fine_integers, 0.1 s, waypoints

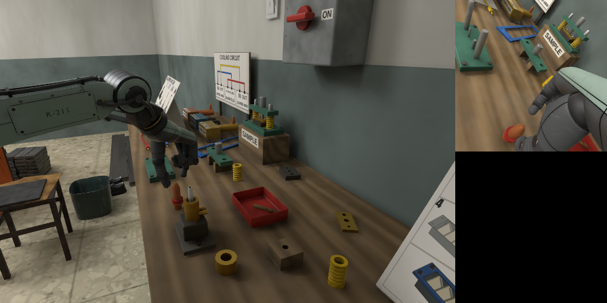R 451 381 98, 0 0 -100, 56 83 0, 26, tips 19 25 149, 20 87 150, 8 52 90, -13 49 80. Camera 562 -252 396, 4 93 -35, 100 -5 -3
45086,38075,9810,-9231,-30003,10,2576,1926,2476,14885,1982,8725,15025,772,5199,8978,-1345,4853,7982

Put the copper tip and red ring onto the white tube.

45260,38040,7357,-9225,-29981,15,1599,1929,3163,14884,1989,7907,15030,762,5205,8996,-1343,4842,7893
